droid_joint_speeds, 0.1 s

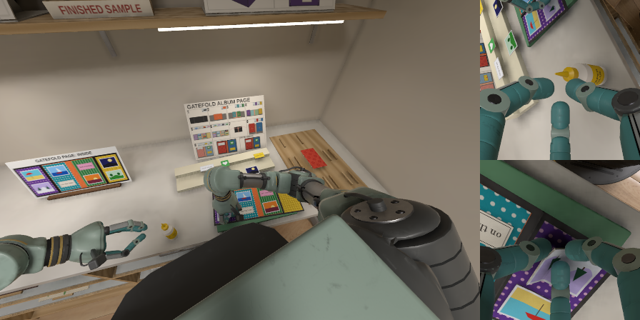R joints 37 28 -62 115 105 -138 51, 348 -120 32, -11 -2 -99, 30 95 -6, 14, tips 0 -17 145, 12 7 144, -11 7 144. L joints 61 68 -84 126 109 -43 32, 374 154 178, 10 -74 -67, -90 21 -37, 14, tips 0 15 147, 13 -7 147, -14 -7 147. Torso joints 492. Base. Head -29 49. Camera 94 -36 685, 58 -32 -75, -48 -88 0

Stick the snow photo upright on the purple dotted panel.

[-0.06, -0.02, 0.03, -0.06, -0.09, 0.03, -0.09, 0.83, 0.000, -0.016, 0.005, 0.016, 0.006, 0.006, -0.022, 0.012, 0.004, 0.00, 0.00, 0.00, 0.00, 0.00, 0.00, 0.00, 0.90, 0.000, 0.000, 0.000, 0.000, 0.000, 0.000, 0.000, 0.000, 0.000, 0.000, 0.000, 0.000, 0.00, 0.00, 0.00]
